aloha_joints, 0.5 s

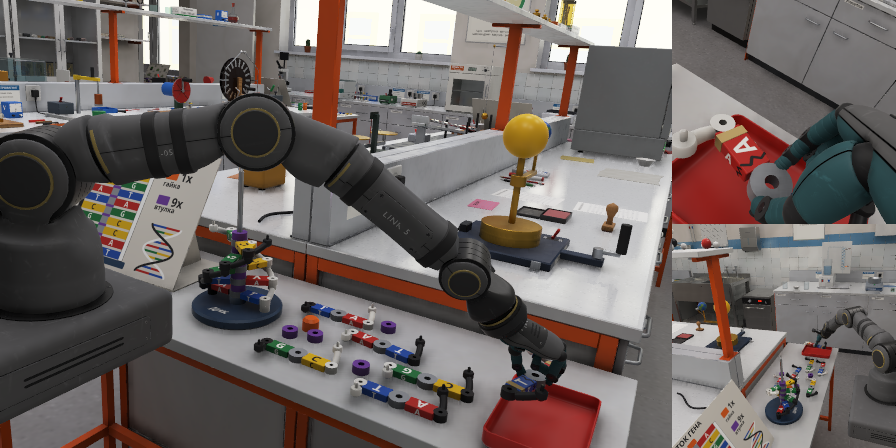R joints 54 68 -5 58 25 12 16, 451 -532 77, 42 6 -91, 11 -99 -1, 15, tips 13 20 104, 12 57 105, 6 37 53. Torso joints 572. Base. Camera -341 -646 487, 83 49 -27, 52 -85 7
[0.938, 1.191, -0.094, 1.015, 0.435, 0.201, 0.275, 0.18, 0.013, 0.020, 0.104, 0.012, 0.057, 0.105, 0.006, 0.037, 0.053, 0.572, 0.000, 0.000, 0.000]

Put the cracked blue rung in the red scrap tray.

[0.971, 1.365, -0.118, 0.747, 0.430, 0.290, 0.291, 0.00, 0.013, 0.031, 0.102, 0.014, 0.044, 0.102, 0.006, 0.038, 0.052, 0.573, 0.000, 0.000, 0.000]
